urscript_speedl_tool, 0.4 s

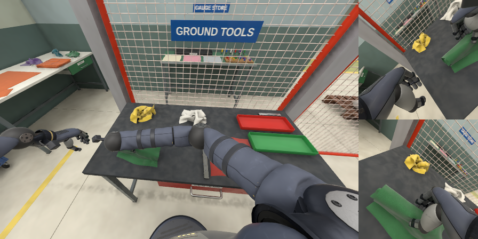R -234 559 357, 0 100 0, 12 0 99, 31, tips 16 16 125, 22 62 128, 3 62 129, -12 58 120, -28 49 109. L -484 516 332, 0 100 1, -28 1 -96, 26, tips 15 -26 124, 21 -67 125, 4 -67 125, -13 -68 121, -28 -69 109. Base. Head -15 45. Camera 1479, 0 71 71, 100 0 0

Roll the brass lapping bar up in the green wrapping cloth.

speedl(in_tool([-0.115, 0.069, -0.056, -0.04, 0.01, -0.04]), a=5) # right
rq_move(213) # right
set_thumb([0.000, 0.000, 0.000]) # right
set_index([0.001, -0.003, -0.002]) # right
set_middle([-0.001, -0.002, 0.000]) # right
set_ring([0.000, 0.000, 0.000]) # right
set_little([0.000, 0.000, 0.000]) # right
speedl(in_tool([0.000, 0.000, 0.000, 0.00, 0.00, 0.00]), a=5) # left
rq_move(185) # left
set_thumb([0.000, 0.000, 0.000]) # left
set_index([0.000, 0.000, 0.000]) # left
set_middle([0.000, 0.000, 0.000]) # left
set_ring([0.000, 0.000, 0.000]) # left
set_little([0.000, 0.000, 0.000]) # left
set_base([0.000, 0.000, 0.000])
set_head([0.00, 0.00])
